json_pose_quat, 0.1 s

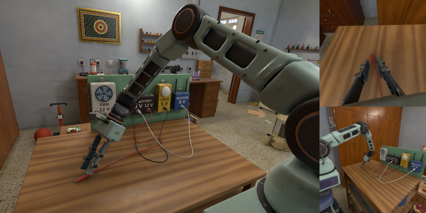R 514 312 46, -22 57 -79, 93 36 0, 26. Base. Camera -43 327 470, 84 -43 -33, -44 -90 6
{"arm": {"position": [0.514, 0.312, 0.046], "rotation": [0.265, -0.537, -0.780, -0.182], "gripper": 0.026}, "base": [0.000, 0.000, 0.000]}

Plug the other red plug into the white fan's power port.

{"arm": {"position": [0.511, 0.319, 0.032], "rotation": [0.264, -0.535, -0.781, -0.182]}}
